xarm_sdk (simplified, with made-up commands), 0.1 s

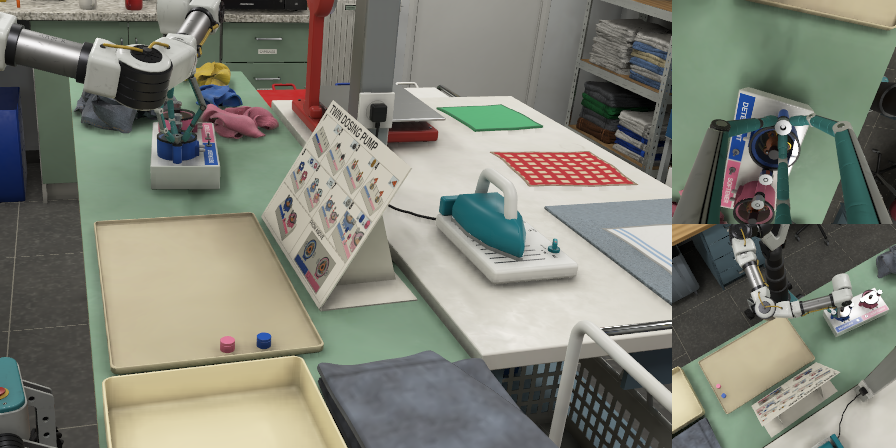R 533 -20 127, 0 0 -100, -88 48 0, 21, tips 0 -18 199, 13 8 199, -16 7 199. Base. Camera 24 -1851 752, 42 82 -40, 90 -43 7
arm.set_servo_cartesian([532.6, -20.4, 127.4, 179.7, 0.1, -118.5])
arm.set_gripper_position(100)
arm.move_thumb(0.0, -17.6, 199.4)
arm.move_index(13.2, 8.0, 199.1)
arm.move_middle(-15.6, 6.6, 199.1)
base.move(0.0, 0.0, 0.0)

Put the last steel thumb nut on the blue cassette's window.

arm.set_servo_cartesian([531.5, -20.2, 127.3, 179.8, -0.1, -154.0])
arm.set_gripper_position(29)
arm.move_thumb(-1.0, -8.1, 196.8)
arm.move_index(-3.2, 4.4, 193.6)
arm.move_middle(0.7, -1.2, 193.1)
base.move(0.0, 0.1, 0.0)
